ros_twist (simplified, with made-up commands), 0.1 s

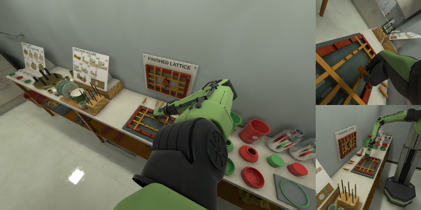R 293 -548 77, 4 -28 -96, 99 15 0, 7, tips 15 36 124, 23 58 125, 6 57 125, -10 37 63. Base. Head -65 48. Camera 83 -72 798, 28 -61 -74, -91 -42 0

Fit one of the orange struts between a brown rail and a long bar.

twist: {linear: {x: 0.013, y: 0.234, z: -0.030}, angular: {x: 0.04, y: -0.12, z: -0.12}}
gripper: {position: 0.000}
thumb: {thumb_x: 0.000, thumb_y: 0.000, thumb_z: 0.000}
index: {index_x: 0.000, index_y: 0.000, index_z: 0.000}
middle: {middle_x: 0.000, middle_y: 0.000, middle_z: 0.000}
ring: {ring_x: 0.000, ring_y: 0.000, ring_z: 0.000}
cmd_vel: {linear: {x: 0.000, y: 0.000}, angular: {z: 0.00}}
head: {pan: 0.00, tilt: 0.00}
